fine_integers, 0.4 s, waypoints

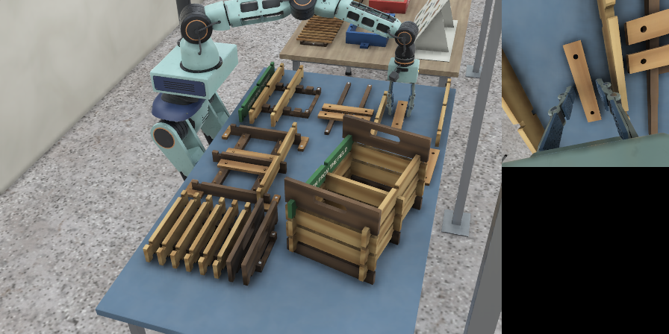R 706 146 830, 1 -1 -100, -100 -2 -1, 48. Base. Camera 898 -1630 1944, -32 73 -61, 93 35 -7
70601,14641,82980,22484,-21937,320,4803,0,0,0

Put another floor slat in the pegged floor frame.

70618,14647,82340,22626,-21860,357,4800,-18,-17,1
